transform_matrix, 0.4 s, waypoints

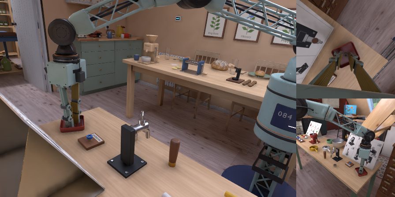R 903 -626 31, 0 0 -100, -88 -47 0, 28. Camera 1210 48 421, -69 -62 -37, -68 73 7
matrix: 0.472 -0.882 -0.005 0.903 -0.882 -0.472 -0.001 -0.626 -0.002 0.005 -1.000 0.031; gripper: 0.028

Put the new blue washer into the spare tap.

matrix: 0.557 -0.831 -0.003 0.905 -0.831 -0.557 -0.002 -0.604 0.000 0.003 -1.000 0.079; gripper: 0.034
